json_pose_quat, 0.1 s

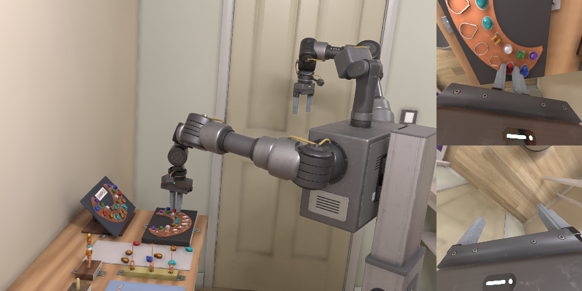R 478 -445 385, 0 0 -100, 0 100 0, 110. L 643 159 37, 0 0 -100, 98 22 0, 14. Base. Camera -429 1326 670, 59 -77 -23, -78 -62 7
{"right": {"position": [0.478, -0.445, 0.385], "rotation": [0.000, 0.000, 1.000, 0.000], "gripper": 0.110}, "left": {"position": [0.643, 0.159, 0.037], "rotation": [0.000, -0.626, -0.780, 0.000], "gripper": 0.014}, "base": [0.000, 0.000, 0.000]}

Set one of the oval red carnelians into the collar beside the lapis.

{"right": {"position": [0.479, -0.445, 0.384]}, "left": {"position": [0.643, 0.159, 0.035], "gripper": 0.024}}
